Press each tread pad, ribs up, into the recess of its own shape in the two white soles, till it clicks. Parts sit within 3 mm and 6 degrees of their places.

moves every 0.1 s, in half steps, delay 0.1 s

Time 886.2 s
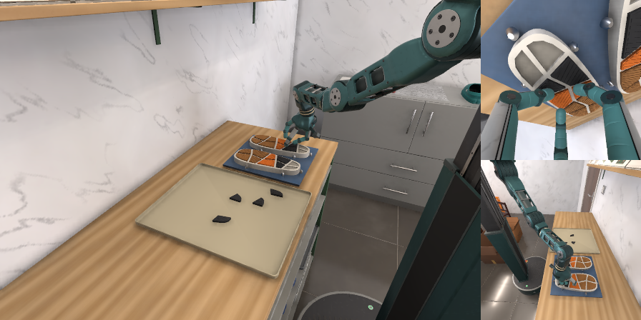C531 R560643526463590521407462499039t500480647i528516653m473516653e584569453

Rt500480508
R489528501t500477509
Rt500475509
R491524500t500473509
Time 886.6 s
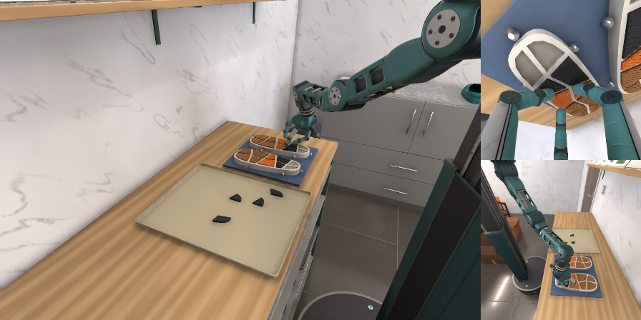C531 R560643526463591521407463499040t500479648i528516653m473516653e584568454

R496502502t500471509
R502478499498496501500t500485507i497498500m503498500
R502474486496488495500t500498502i496498499m505497499
R493478466491474491500t500516495i487493496m513492495
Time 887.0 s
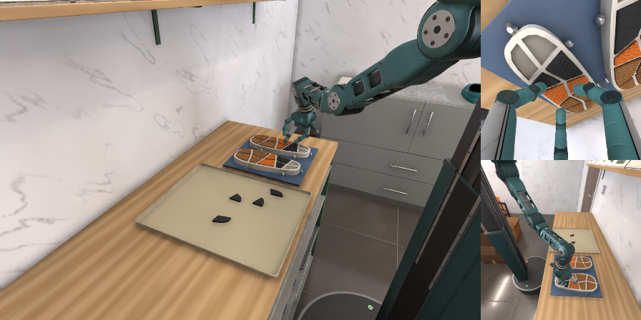C531 R559639525464591519407463497050t500462656i527515653m474515653e585571452

R478472444490458483500t500527490i479488491m521488490
R465470428490446474500t500503499i500500501m499501501
R457474419491438471500
R453482412491434473500
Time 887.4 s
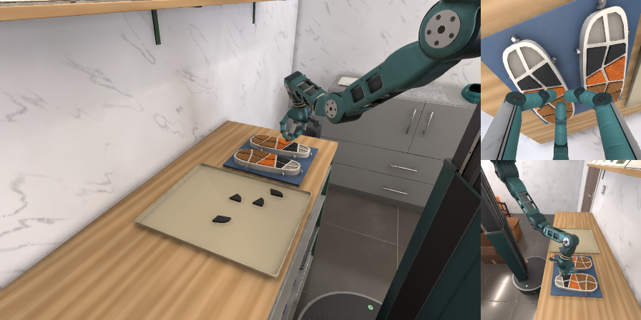C531 R554633512474597502408476468019t500480650i515509649m486508649e581575447

R454490404493434477500
R456494404495434480500
R457498401497432484500
R456500399498430487500
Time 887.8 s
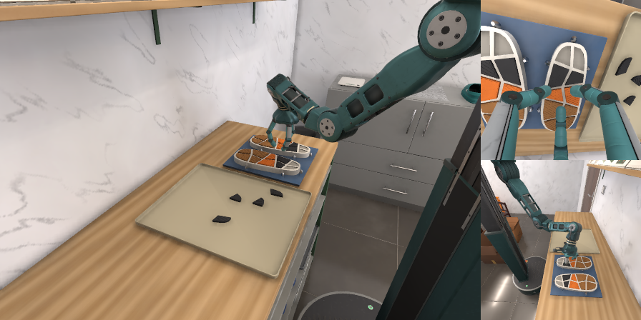C531 R545631492494599490432488428037t500473653i523513652m477513653e575583434

R456504399500430491500
R455506402501430493500
R457508401503428496500
R459510400504428500500
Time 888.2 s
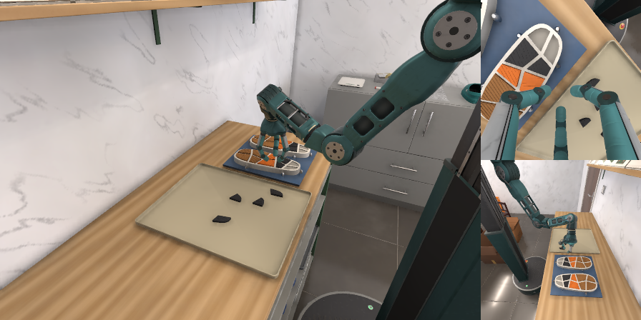C531 R535632470506599491478493403037t500473653i523513652m477513653e575591417

R462516398504428503500
R463522400504430505500
R467530407503438507500
R472538414501446511500
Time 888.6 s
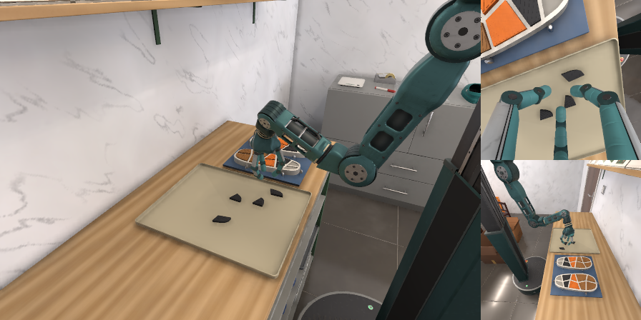C531 R527636448507600500531498405037t500473653i523513652m477513653e582598403

R480540434498460510500
R486534453497476508500
R492520475496488506500
R497510488498494505500
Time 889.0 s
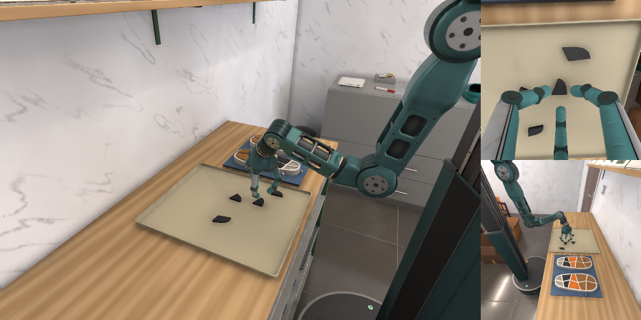C531 R523643435502600501555500416037t500473653i523513652m477513653e591600395

R498502496499498503500
hold
hold
hold
R499518503
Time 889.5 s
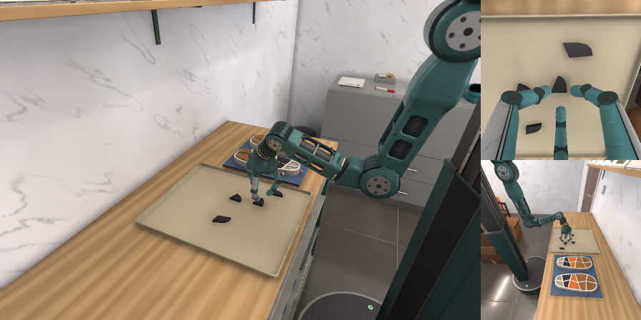C531 R523644434500600500556500417037t500473653i523513652m477513653e592601394

R499536503
R500538500
R500530500
R500522500
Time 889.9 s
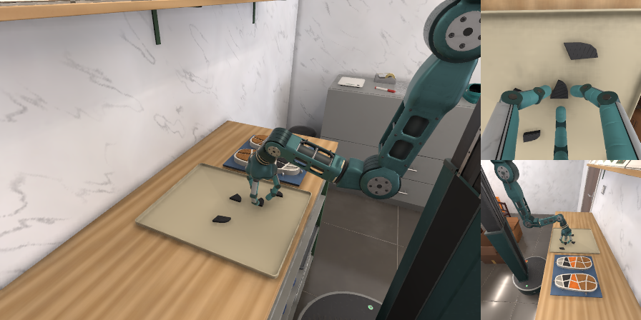C531 R523650434500600500556500417037t500473653i523513652m477513653e593601394

R500518500
R500510500
Rt500503500i498499500m502499500
Rt500505500i496498500m504498500
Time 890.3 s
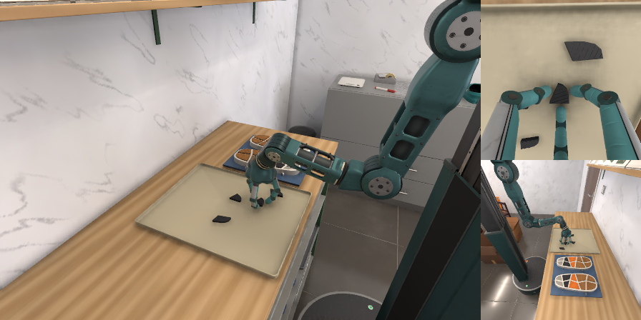C531 R523652434500600500556500417037t500473653i523513652m477513652e593601394

Rt500505500
Rt500505500i496498500m504498500
Rt500505500i496498500m504498500
Rt500505500i496498500m504498500
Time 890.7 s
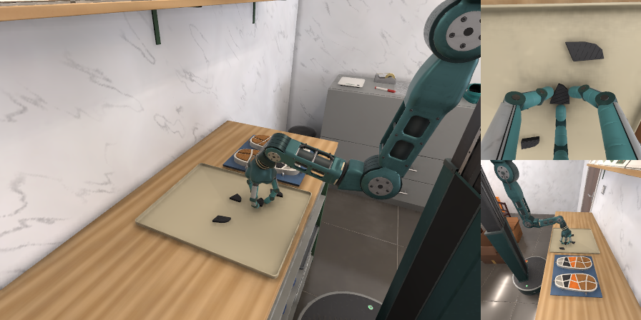C531 R522652435500600500556501417029t500478653i520512652m480511652e593601394

Rt500501500i499499500m504498500
Rt500503499i497498499m503499499
Rt500506497i493496497m507496497
Rt500509496i490494495m509495495
hold
Rt500507497
Ri491495496
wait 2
R502488499
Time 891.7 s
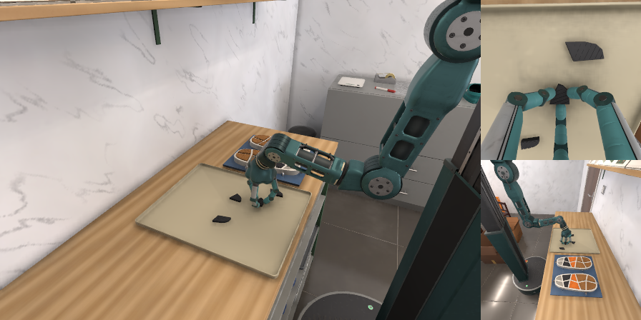C531 R522653435499600500556501417023t500481652i518510652m483510652e593601394

R502470504
R507462519500506500500
R517464536500514500500
R531456556500522500500
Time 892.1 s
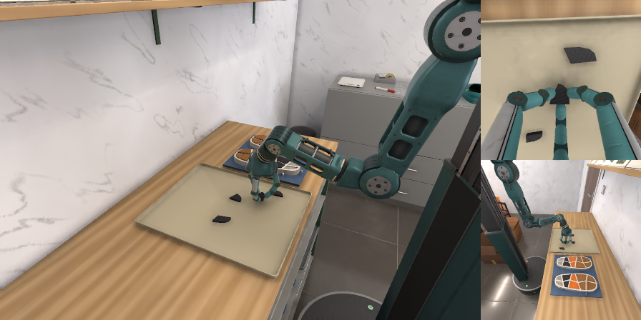C531 R524647437500600500553500415023t500481652i518510652m483510652e592601395

R540446574500532500500
R548450586500540500500
R554458594498546501500
R560470598498550501500
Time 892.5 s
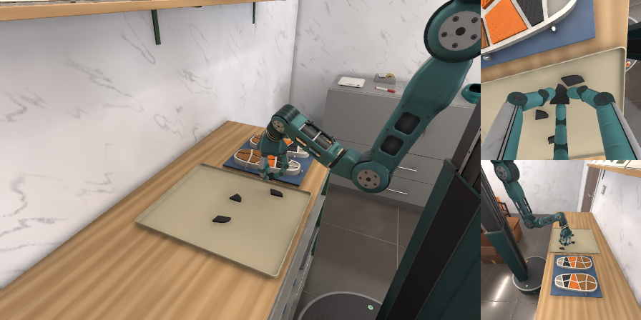C531 R533636454499600500530500405023t500481652i518510652m483510652e590600399

R562480597498554501500
R562488597498554501500
R562492597499554503500
R565496598499554507500
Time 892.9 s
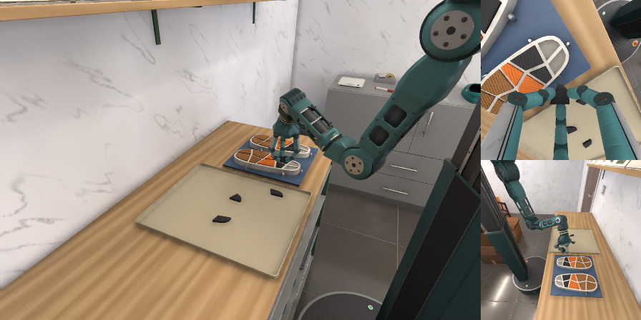C531 R546632475497600498490498401023t500481652i518510652m483510652e587597410

R566502597500552509500
R568508596501550511500
R569514593502548513500
R562524583502542514500
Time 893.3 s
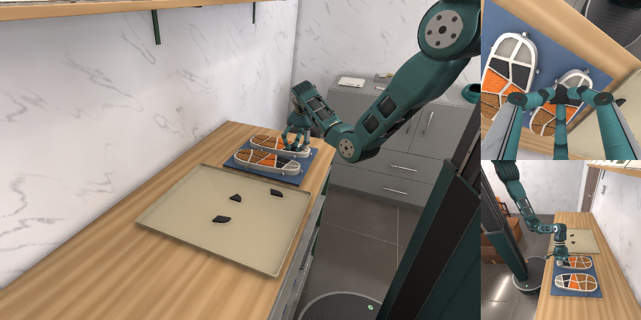C531 R561633496488599500453494412023t500481652i518510652m483510652e587593422

R555530573502536514500
R542530555503526512500
R528526535503516507500
R515518517
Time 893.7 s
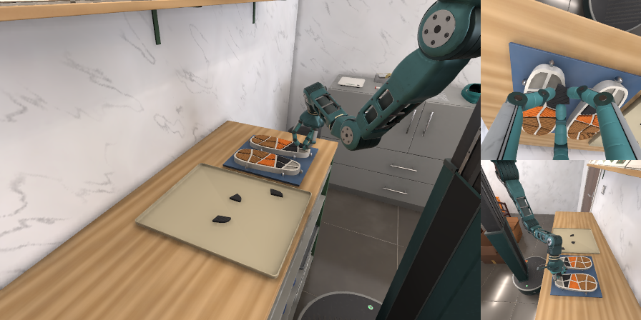C531 R572639511479598504434489425023t500481652i518510652m483510652e591589432

R503506507
R501502502
hold
hold
hold
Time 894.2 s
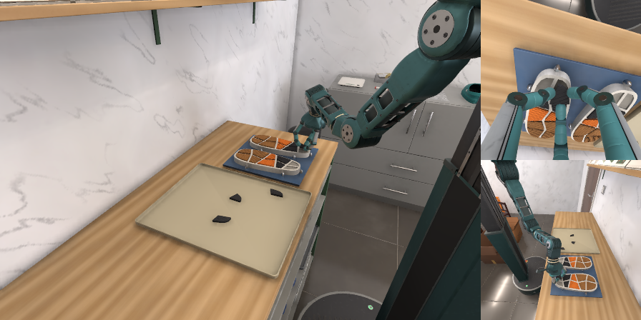C531 R573641512479598506433490426023t500481652i518510652m483510652e592589433

R497506499t500506497i493495496m507496497
R496514500t500504498i495496497m505498498
R496516502t500503499i496497498m503498499
R498512501t500503499i497497499m502499499
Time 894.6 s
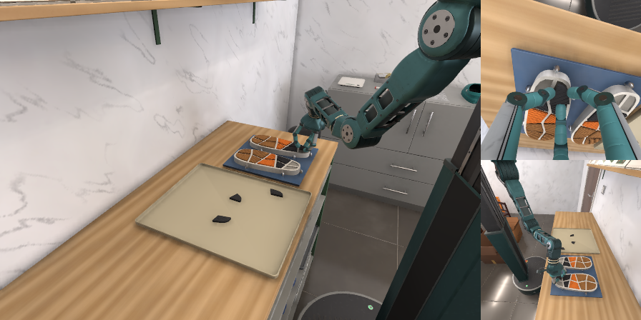C531 R572643513479598506433490426024t500480652i518510652m483510652e592589433

R503506501t500502499i498498499m501499499
R504502500i498498500m501500500
Rt500502500i499498500
R502500499t500501500i499499500m501500500
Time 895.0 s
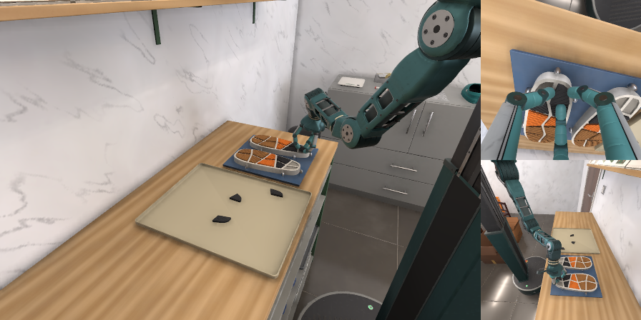C531 R573644513479598506433490426025t500480652i519511652m482511652e592589433

Ri499499500
Rt500500499i500500499m500500499
Rt500499499i501501499m499501499
Rt500498500i502501500m498501500
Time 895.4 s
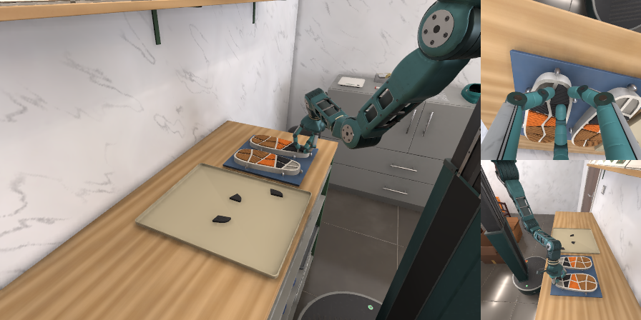C531 R573644513479598506433490426026t500479652i519511652m481511652e592589433

Rt500497500i502501500m498501500
hold
Rt500498500
Rm499501500
Rt500499500
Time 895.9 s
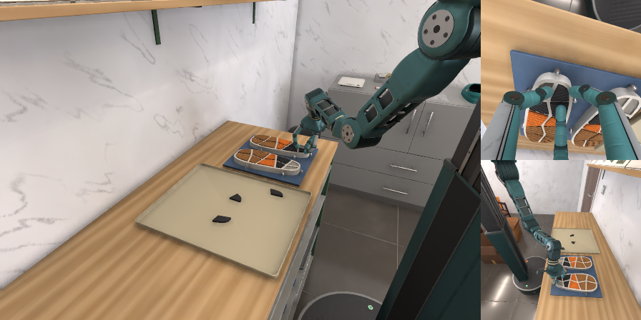C531 R573644513479598506433490426032t500476652i521512652m479512652e592589433

hold
R500498500
R500488500
R498478501502502499500
R493482508512502492500
R488492517521502483500
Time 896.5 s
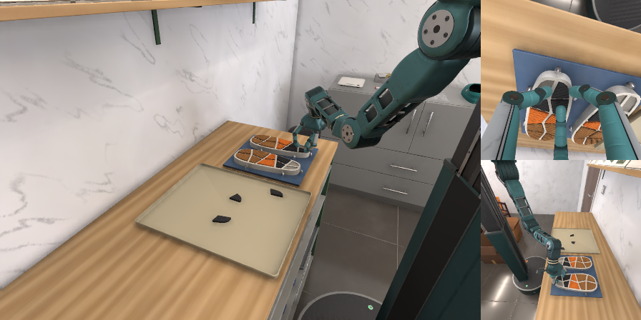C531 R573642513479598506433490427033t500475652i521512652m479512652e592589433

R485498520524504482500
R487500519524504482500
R492504511514502489500
R497512504
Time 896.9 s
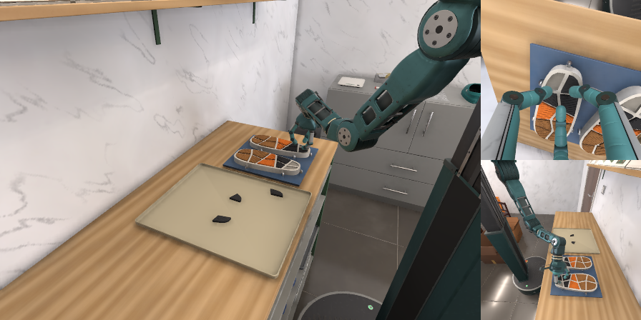C531 R571641517492597523431511428033t500475652i521512652m479512652e588589430

R502522499
R502530495
R502534495i502501502
R501534497i506503504
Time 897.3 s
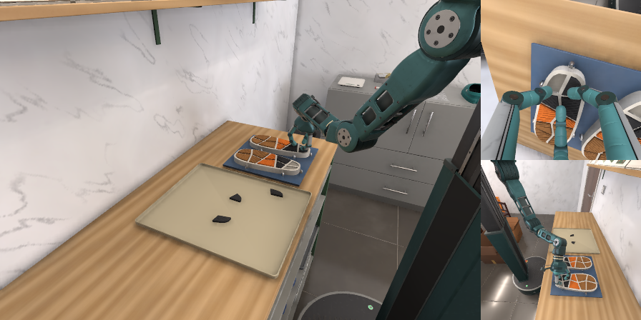C531 R571643517493597525431514429030t500475652i517510649m479512652e588589430

R500530500500500500500i509505506
Ri511507507
Ri513508508
Ri515509509m500500501
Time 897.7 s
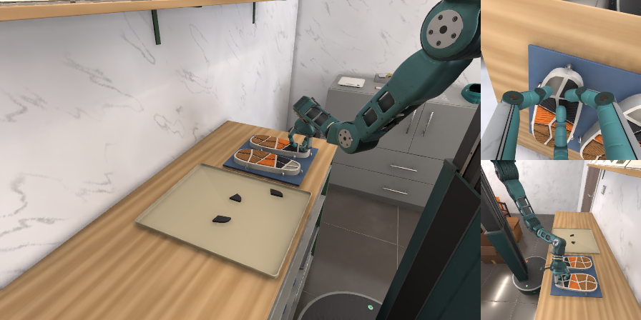C531 R571644517493596526431514429028t500475652i514508647m479512652e588590429

R499524503i516510510
R498500501i518511510m499500501
R496474497497500499500t500497500i522513510m497502500
R486466485494500496500i522513507
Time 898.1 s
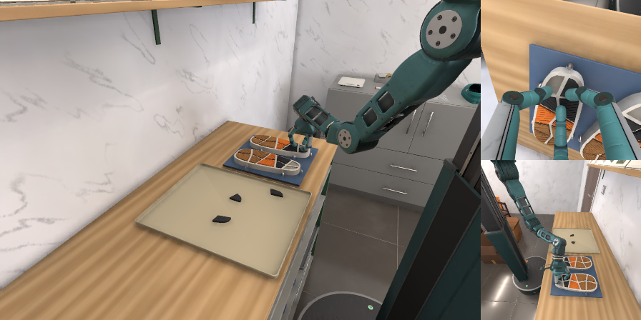C531 R571643517493596526431514429029t500475652i517510651m478513653e588590429

R471466467488500494500i516509503m498501500
R449464445481500489500i496498497
R430464427478498486500i489494495
R418470417475494485500i488493495
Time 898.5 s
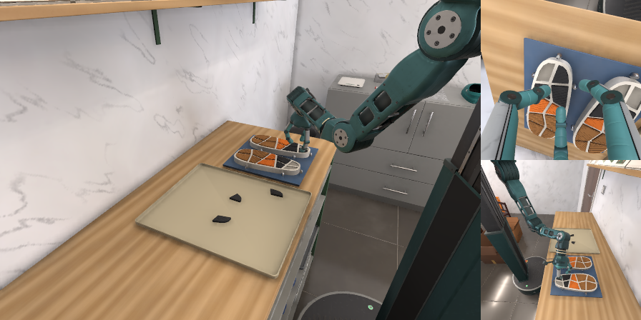C531 R565636510498599517432511428049t500472652i537521657m476514653e584589429

R414478413475492485500i493496497
R411484407476490487500
R413488402479490488500
R414492399481488489500
